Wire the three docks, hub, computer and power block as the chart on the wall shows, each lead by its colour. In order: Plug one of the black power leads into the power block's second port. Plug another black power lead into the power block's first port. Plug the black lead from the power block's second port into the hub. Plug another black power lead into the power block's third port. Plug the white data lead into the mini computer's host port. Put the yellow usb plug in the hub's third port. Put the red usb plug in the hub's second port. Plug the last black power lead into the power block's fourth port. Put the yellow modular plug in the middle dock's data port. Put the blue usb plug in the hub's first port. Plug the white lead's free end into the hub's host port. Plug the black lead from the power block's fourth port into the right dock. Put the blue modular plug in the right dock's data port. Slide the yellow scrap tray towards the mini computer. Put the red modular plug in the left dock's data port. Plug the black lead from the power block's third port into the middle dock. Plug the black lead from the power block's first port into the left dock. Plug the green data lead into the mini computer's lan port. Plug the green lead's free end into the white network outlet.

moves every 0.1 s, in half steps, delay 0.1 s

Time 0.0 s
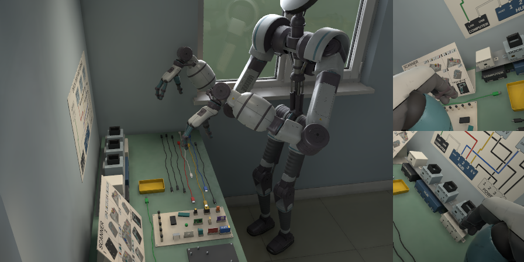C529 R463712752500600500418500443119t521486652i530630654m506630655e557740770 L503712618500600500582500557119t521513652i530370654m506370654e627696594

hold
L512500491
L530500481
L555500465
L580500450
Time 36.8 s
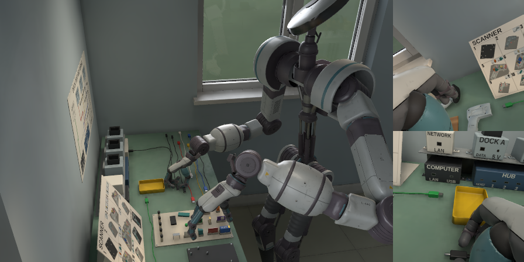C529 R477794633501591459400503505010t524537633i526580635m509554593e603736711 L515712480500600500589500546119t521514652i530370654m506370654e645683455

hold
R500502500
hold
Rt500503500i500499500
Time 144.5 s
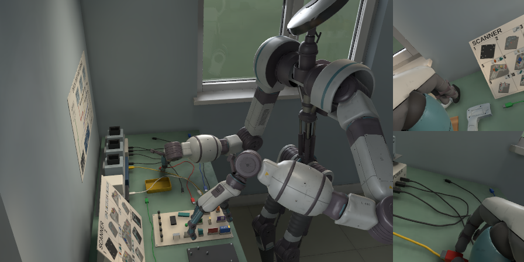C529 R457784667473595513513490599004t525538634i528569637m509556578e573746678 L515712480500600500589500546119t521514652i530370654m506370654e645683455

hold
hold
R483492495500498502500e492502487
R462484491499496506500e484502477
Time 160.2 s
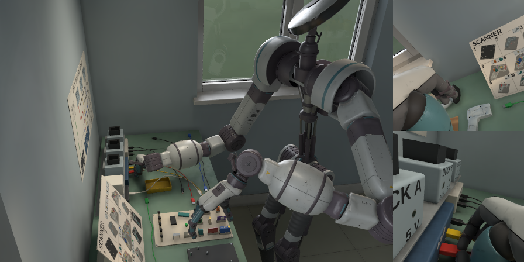C529 R418789661458590515492480598000t523549631i527568635m509555580e548740672 L515711480500600500589500546119t521514652i530370654m506370654e645683455

R502500502502500500500t502496501i500502498m500500507
R504502501t501488503i499511500m499501510
R506500501t501487503i499512500m500500508
R521490504500498498500i498511501m500500506
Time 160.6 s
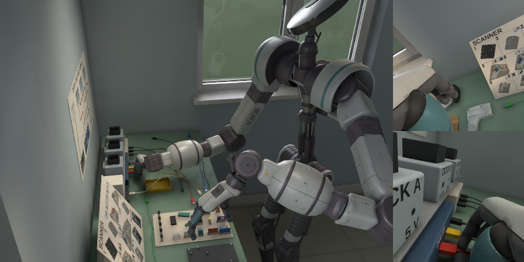C529 R419790661458589516492479597002t524542633i527574635m508555588e549741672 L515712480500600501589500546119t521514652i530370654m506370654e645683455

R542476507498494498500t500497500i499504500
R562454507498486498500i499500500m500500502
R573440499496476501500i500499500e575508576
R586448482494466499500i500499500e587502586
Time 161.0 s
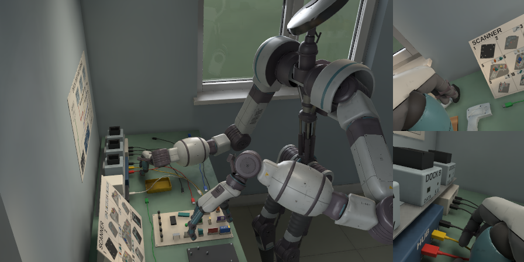C529 R428783662458590512485480597011t524536633i526581635m509554592e557742678 L515712480500600501589500546119t521513652i530370654m506370654e645683455

R597470464493460497500e595498584
R603488453493458497500e596492578
R604498446493458497500e591488573
R604500446491458498500e583480574
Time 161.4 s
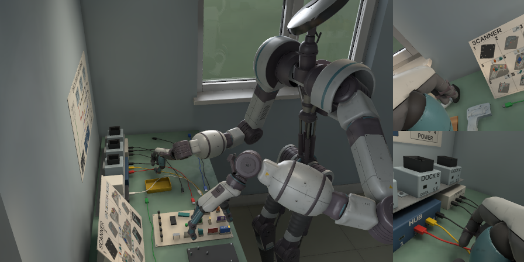C529 R448778654458591497459484590010t524536633i526580635m509554593e575742695 L515712480500600501589500546119t521513652i530370654m506370654e645683455

R604502444491456496500e575474576
R602502447493456495500e567468575
R602502445493456495500e558464573
R604502444493458495500e549460570
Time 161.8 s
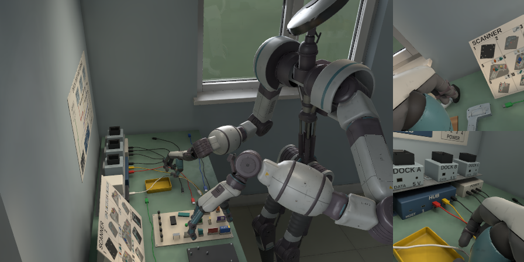C529 R469778642463591481434489574010t524536633i526580635m509554593e591738709 L515712480500600501589500546119t521514652i530370654m506370654e645683455

R604502444493458493500e541458570
R604502444493456493500e531454570
R604502444495456493500e524456565
R604502444495456493500e513456559
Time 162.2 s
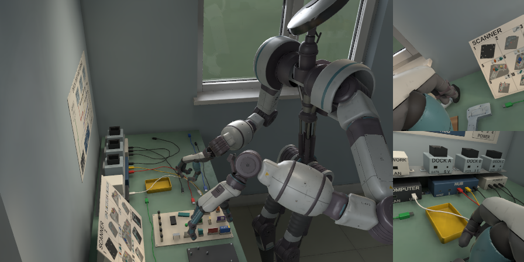C529 R491778630475592469415494552010t524536633i526580635m509554593e599730723 L515712480500600501589500546119t521513652i530370654m506370654e645683455

R602502445494458491500e504458556
R602508445494458491500e495460552
R598514447497458492500
R585530456497464492500
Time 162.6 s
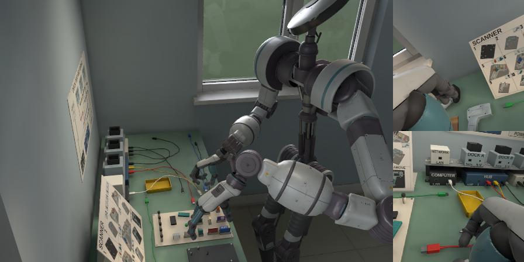C529 R512779619489592461403499525010t524536633i526580635m509554593e601722733 L515712480500600500589500546119t521514652i530370654m506370654e645683455

R565540466497472494500
R543544478497480494500
R528540487497486496500
R511524494e491496506
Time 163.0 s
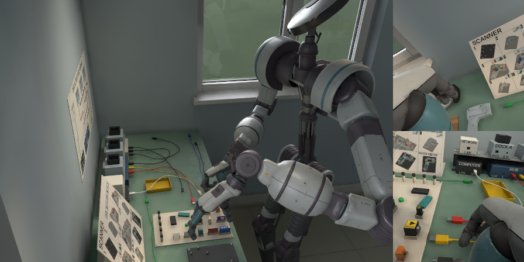C529 R524786612499591460400502507010t524536633i526580635m509554593e601719736 L515712480500600500589500546119t521514652i530370654m506370654e645683455

hold
hold
hold
R497504496
